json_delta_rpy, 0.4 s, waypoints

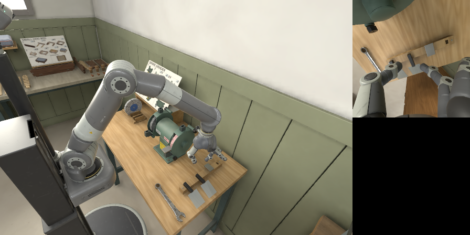R 553 -250 164, -1 0 -100, 92 -40 -1, 45, tips 0 -35 176, 30 122 159, 0 33 178, -30 122 159. Base. Camera 34 -645 882, 52 62 -58, 79 -61 5

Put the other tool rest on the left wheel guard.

{"arm": {"position": {"x": 75.8, "y": -12.8, "z": -64.4}, "rotation": {"roll": 0.0, "pitch": -0.3, "yaw": 22.3}, "grip": 0.29, "thumb": {"thumb_x": 0.0, "thumb_y": -0.5, "thumb_z": -0.1}, "index": {"index_x": 0.0, "index_y": 3.3, "index_z": -3.2}, "middle": {"middle_x": 0.0, "middle_y": -0.5, "middle_z": -0.1}, "ring": {"ring_x": 0.0, "ring_y": 3.3, "ring_z": -3.2}}, "base": {"forward": 0.1, "left": 0.0, "turn_left": 0.0}}
